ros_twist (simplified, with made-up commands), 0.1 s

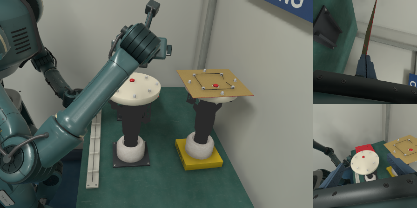R 461 -183 1241, 13 91 -40, 99 -14 0, 110. L 390 219 883, 81 57 -15, 13 8 99, 1. Base. Camera 379 -857 1505, 16 83 -54, 99 -15 7

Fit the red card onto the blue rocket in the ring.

right_twist: {linear: {x: 0.000, y: 0.000, z: 0.013}, angular: {x: 0.00, y: 0.00, z: 0.00}}
right_gripper: {position: 0.110}
left_twist: {linear: {x: 0.000, y: 0.000, z: 0.018}, angular: {x: 0.00, y: 0.00, z: 0.00}}
left_gripper: {position: 0.000}
cmd_vel: {linear: {x: 0.000, y: 0.000}, angular: {z: 0.00}}
